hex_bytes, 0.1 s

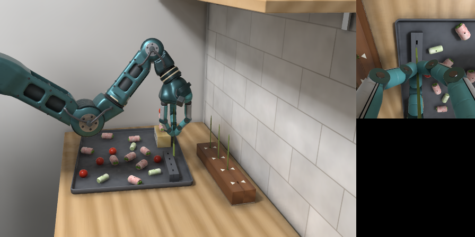R -5 423 1040, -1 100 0, -93 -1 36, 0, tips 0 -5 152, 8 5 152, -7 4 152. Base. Camera 587, 0 35 94, 100 -1 0

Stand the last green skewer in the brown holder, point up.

81D7528018197AC7E3FFF800800800800800800800800800800800800
